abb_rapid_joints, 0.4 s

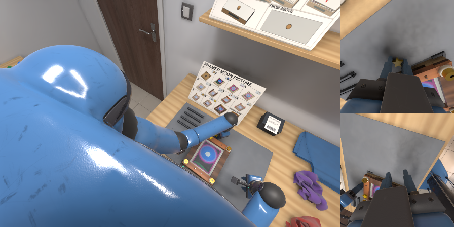R joints -2 -19 130 1 -97 60, 358 -201 123, 24 3 -97, -81 -54 -22, 34. L joints -21 22 67 0 -89 -13, 533 37 27, 0 0 -100, -56 -83 0, 27. Torso joints 732. Base. Camera 80 46 862, 38 35 -86, 68 -74 0
T_ROB_R: MoveAbsJ [-2.2,-19.5,130.3,1.0,-96.7,59.8], vmax, fine, tool0;
T_ROB_R: g_MoveTo 33.7;
T_ROB_L: MoveAbsJ [-21.5,21.9,67.1,0.0,-88.8,-12.5], vmax, fine, tool0;
T_ROB_L: g_MoveTo 27.5;
Set_torso [732.2];
Set_base [0.0,0.0,0.0];

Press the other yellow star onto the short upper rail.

T_ROB_L: MoveAbsJ [-22.5,20.8,77.0,0.0,-97.5,-18.2], vmax, fine, tool0;
T_ROB_L: g_MoveTo 0.5;
Set_base [0.1,0.1,0.0];
